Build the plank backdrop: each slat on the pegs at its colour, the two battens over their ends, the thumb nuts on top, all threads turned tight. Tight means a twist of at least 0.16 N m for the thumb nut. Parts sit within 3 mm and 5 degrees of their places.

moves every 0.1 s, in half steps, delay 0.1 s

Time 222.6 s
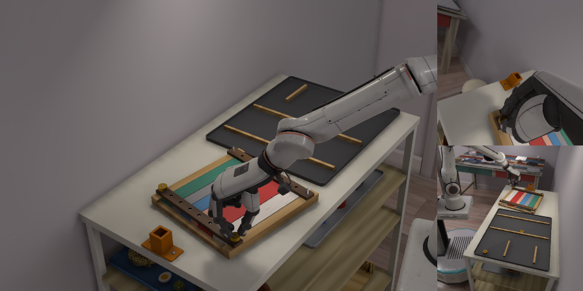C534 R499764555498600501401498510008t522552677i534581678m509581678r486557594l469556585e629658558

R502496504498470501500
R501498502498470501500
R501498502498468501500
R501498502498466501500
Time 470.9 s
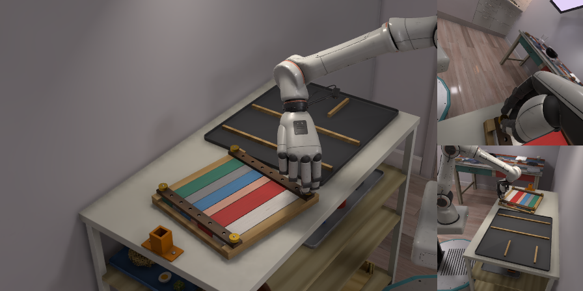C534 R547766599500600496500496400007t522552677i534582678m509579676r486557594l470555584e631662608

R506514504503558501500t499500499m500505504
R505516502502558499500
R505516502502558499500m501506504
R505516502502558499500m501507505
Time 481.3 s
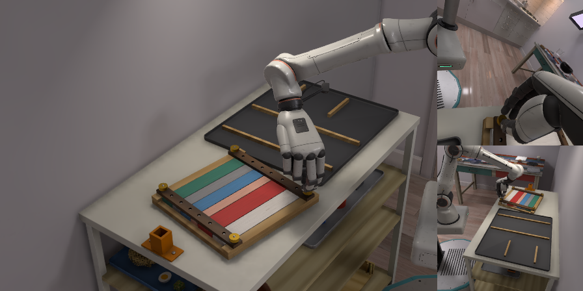C534 R547764599500600496535497406007t521552676i533581678m509581678r486557594l470555584e625664608

R503514501
R503516501501502497500
R503516501502508499500
R503514503502514499500
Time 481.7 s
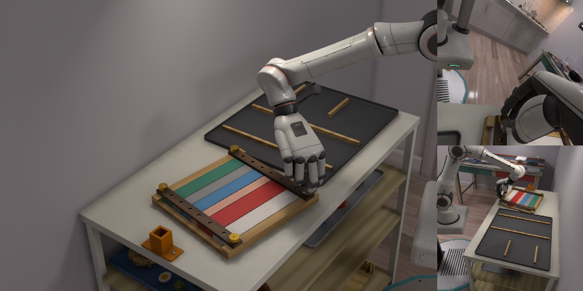C534 R547766599502600496537496407007t521552676i533581678m509580676r486557594l470555584e623665608

R504512505502522499500m500503503
R504514505502538499500
R504514505503550501500m500504504
R506512504503556501500
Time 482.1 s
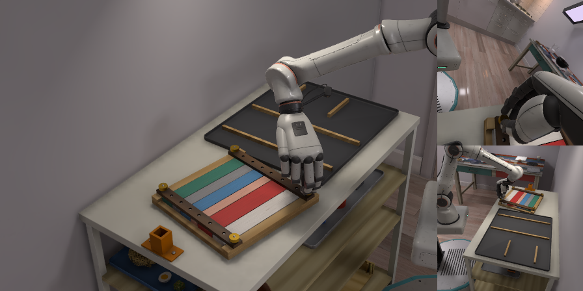C534 R547766599501600496515496401007t521551677i533581678m509579676r486557594l470555584e627664608

R506514504502558499500m500505504
R505514502502558499500m501506505
R505514502502558499500m501507505
R505514502502558499500t500501500m501508505
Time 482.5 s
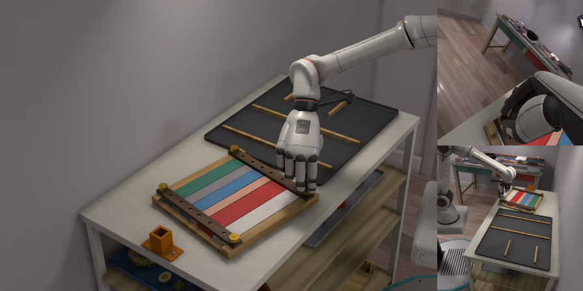C534 R547766599499600496472496404007t521551677i533581678m509578676r486557594l470555584e640660606

R505516502502558499500
R507516501503558501500m501509506
R507516501503558501500m500510506
R506516500500558500500t500502500
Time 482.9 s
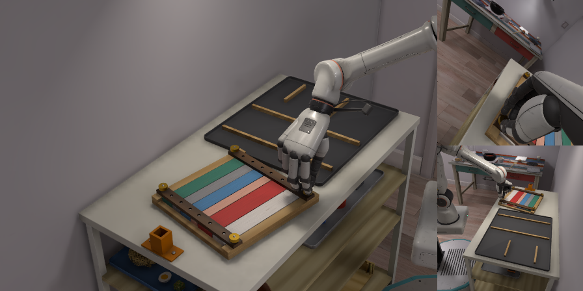C534 R547765599498600498433497426007t521551677i533581678m509578677r486557594l470555584e654658601

R506516500499558498500m500511506
R506516500501554497500t501502499m501512506
R506518498502548499500m501512506
R504518498502544499500m501512506
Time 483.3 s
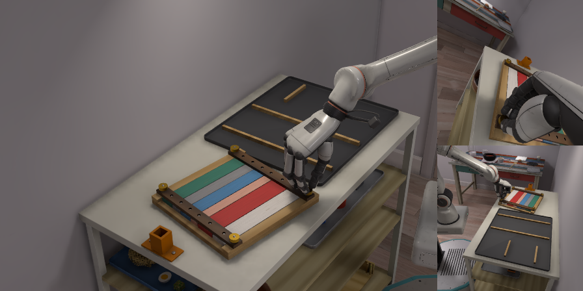C534 R548765599497600498409496460006t521553676i533581678m509579677r486557594l470555584e668658597

R504518498501538497500t501500500
R504518498501530497500m501513507
R504518500501528497500
R504520500501528497500t501499501m501514507
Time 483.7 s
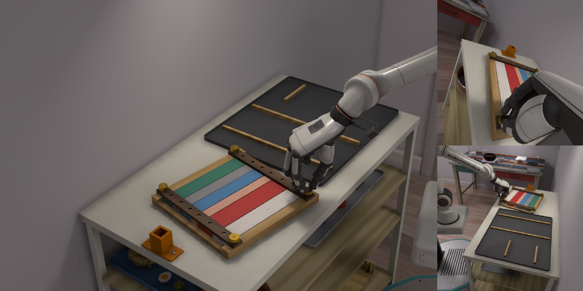C534 R548765599496600500401496486006t521553676i533581678m509579677r486557594l470555584e675659597

R504520500501528497500
R504520500499528498500t500499501m500514507
R504520500499528498500m500515507
R503520501500528496500t499499500
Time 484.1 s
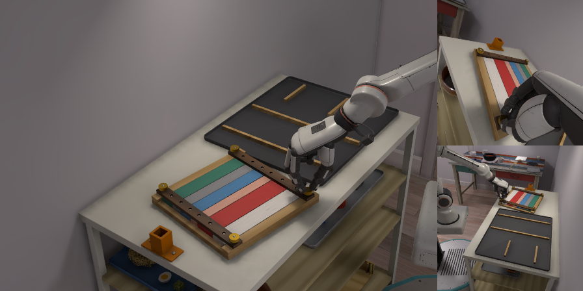C534 R548765599495600500400495507006t522553677i533581678m509580677r486557594l470555584e678660599

R503520501500530496500
R503520501499532498500m501516507
R503520501499534498500t500499500
R503520501501538497500
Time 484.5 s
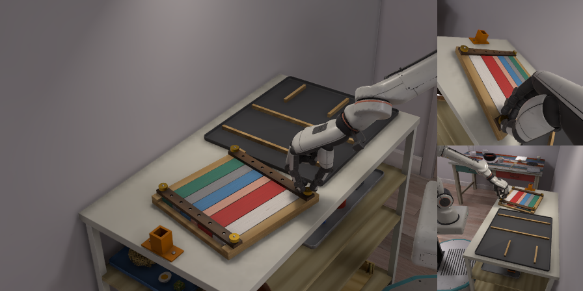C534 R548765598496600501405496530007t521552677i533581678m509580677r486557594l470555584e678660601

R501520502501548497500m501516507
R501518502499556498500
R501518502499558498500
R499518503498558496500
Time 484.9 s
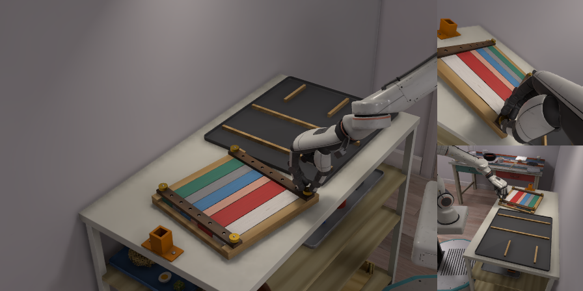C534 R548765598496600502422495563008t521551677i533581678m509581678r486557594l470555584e672659603

R499518503498558496500m500516507
R502518504498558496500
R503518503499558498500
R502518504499560498500
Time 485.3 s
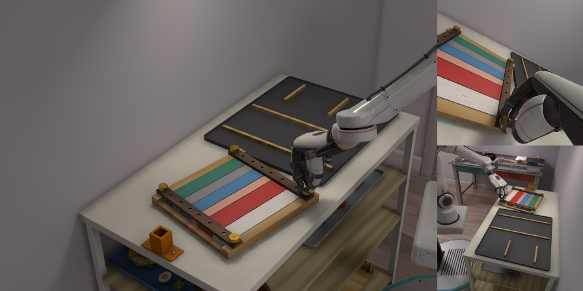C534 R547765598497600503456496590008t521551677i533581678m509582678r486557594l470555584e659658600

R502518504498560496500
R502518504498558496500
R502518504499558498500
R502518504499558498500m501514506
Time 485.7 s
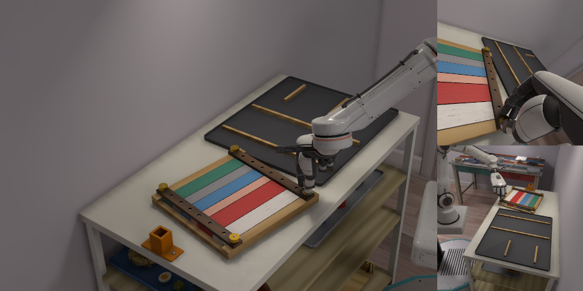C534 R547765598499600504499496600009t521551677i533581678m509582678r486557594l470555584e644659594

R503518503497560499500
R503518503497550499500m501513506
R503518501497526499500
R503518501497508499500
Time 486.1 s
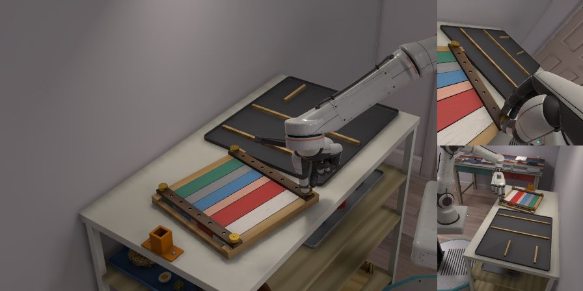C534 R547765598501600504537496593009t521552677i533581678m509583678r486557594l470555584e631662591

Rm501511506
R503518503
R503518503500508500500m500510506
R503518503500532500500
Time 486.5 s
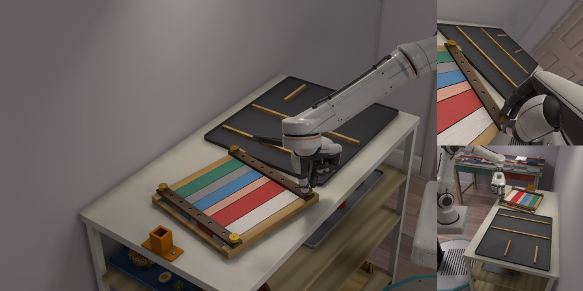C534 R547765598502600504539496592009t521551677i533581678m509583678r486557594l470555584e630663591

R501518502498552501500m500510506
R501518502498558501500
R501518502498558501500
R501518502498560501500m500509505
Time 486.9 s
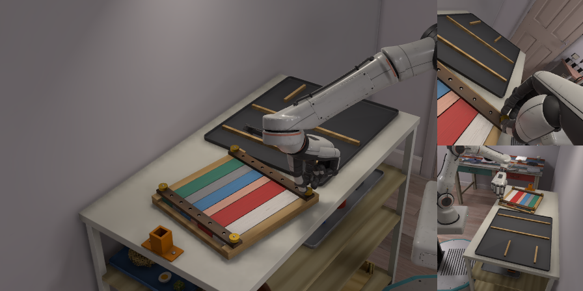C534 R547765598503600504570495572009t521551677i533581678m509583679r486557594l470555584e622666591

R501518502498554501500
R501518502498542501500
R501518502498528501500m501508504
R503518501498514501500m501507504
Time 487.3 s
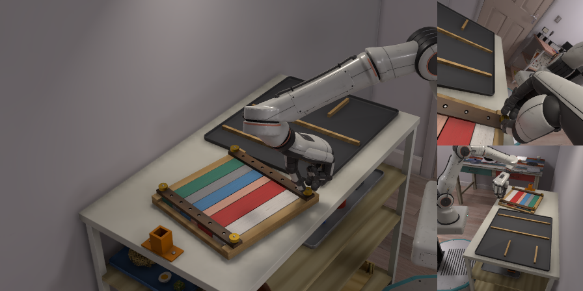C534 R547765599504600502591495542009t521551677i533581678m509583679r486557594l470555584e614670593

hold
hold
R501506502m500506504
R500498500
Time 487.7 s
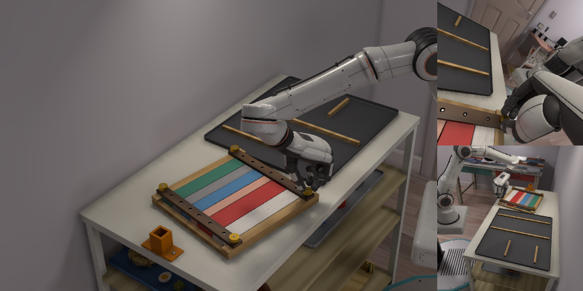C534 R547765599505600501592495539009t521551677i533581678m509583679r486557594l470555584e613670593

R503494501
R504494500501496502500m500504502
R503494501501484502500m500495497
R503496501501468502500m500493496
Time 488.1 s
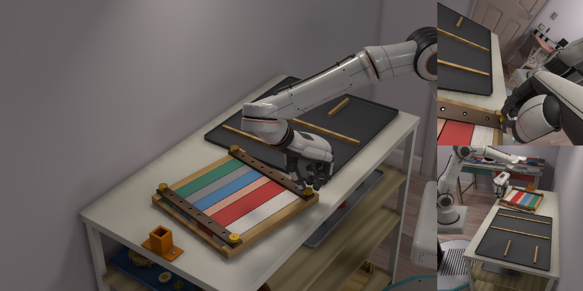C534 R547764598504600501591496541012t521551677i533581678m509588682r486557594l470555584e614670593

R503496501501450502500
R503496501501436502500
R504498500500430500500
R504498500500428500500
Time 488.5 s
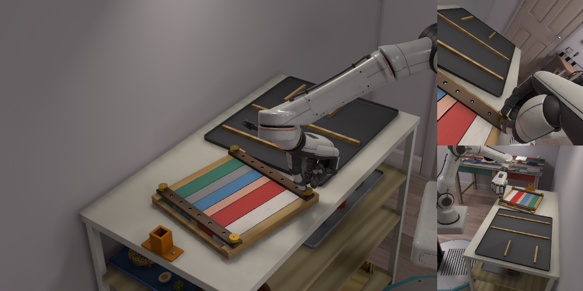C534 R547764598503600502567497574008t521551677i533581678m509582678r486557594l470555584e621666591

R504498500501428502500
R503498501501428502500
R503498501501428502500
R503498503501428502500
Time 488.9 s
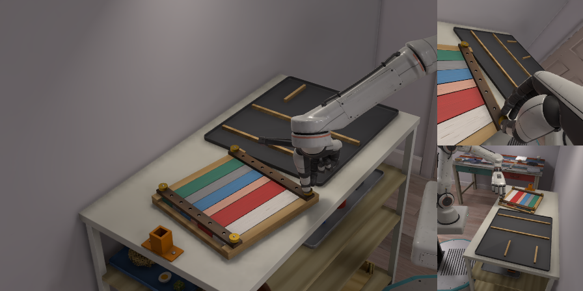C534 R547764598501600503517497598008t521551677i533581678m509582678r486557594l470555584e635661592

R505498502501430502500
R505498502501428502500
R503496503501428502500
R503496503501430502500
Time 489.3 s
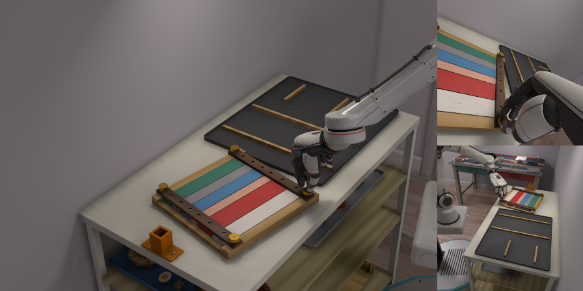C534 R548764598500600503462497593008t521551677i533581678m509582678r486557594l470555584e652658597

R503498503499430503500
R503498503498430501500
R504498505498434501500
R503498503498438501500
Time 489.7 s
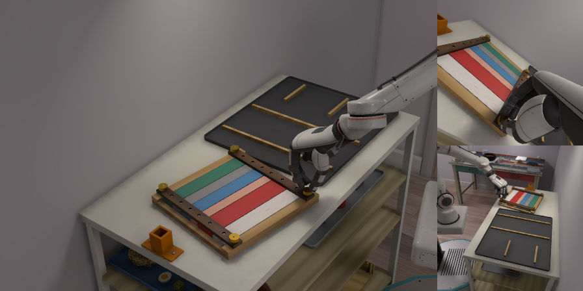C534 R548764598499600503420498560008t521551677i533581678m509582678r486557593l470555584e669658602

R502498504499448503500
R502498504499460503500
R502498504498468501500
R502498504498468501500
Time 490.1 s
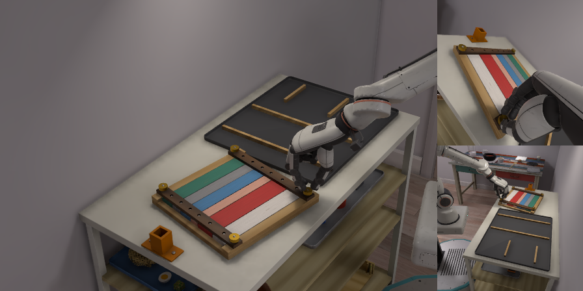C534 R548764598498600502404498527008t521551677i533581678m509582678r486557593l470555584e678660601

R501498502496470502500
R501498502498470501500
R499498503498470501500
R499498503498472501500
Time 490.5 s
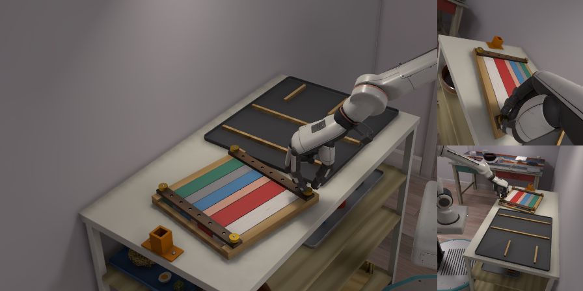C534 R548764599498600501400498503008t521551677i533581678m509582678r486557593l470555584e679660599

R501498502498472501500
R501500502498470501500
R501500502498466501500
R500498500498462501500
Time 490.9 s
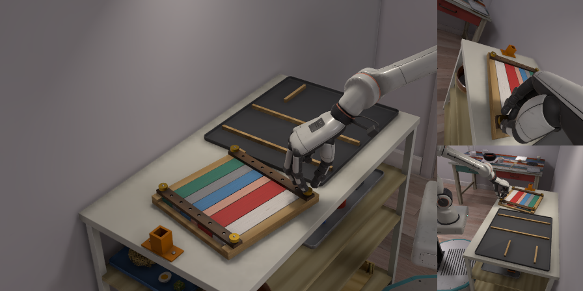C534 R548764599497600500402497481008t521551677i533581678m509582678r486557593l470555584e677660597

R498498501498462501500
R499500503499458498500
R501498502499450498500
R501498502497442499500
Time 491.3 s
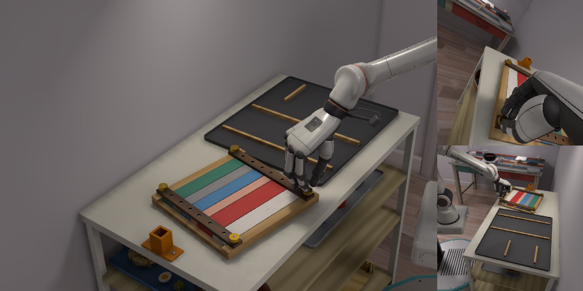C534 R548764599497600500413497451008t521551677i533581678m509582678r486557593l470555584e669658597

R500500504497434499500
R500502504499430498500
R499500503499428498500
R501500502499428498500
